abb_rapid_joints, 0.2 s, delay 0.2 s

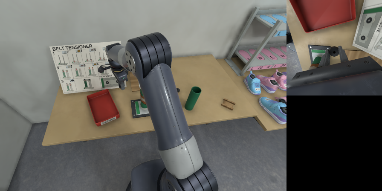R joints -20 50 63 -1 67 -91, 583 190 134, 0 -1 -100, 93 37 -1, 30. Torso joints 469. Base. Head -8 51. Camera 17 144 729, 62 -9 -78, -14 -99 0
MoveAbsJ [-20.2,50.3,63.4,-0.7,66.7,-91.5], vmax, fine, tool0;
g_MoveTo 29.5;
Set_torso [469.2];
Set_base [0.0,0.0,0.0];
Set_head [-8.0,51.0];

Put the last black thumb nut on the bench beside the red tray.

MoveAbsJ [-20.7,59.5,64.0,-0.8,56.6,-83.6], vmax, fine, tool0;
g_MoveTo 19.5;
Set_base [0.0,0.1,0.0];
Set_head [-8.1,50.9];
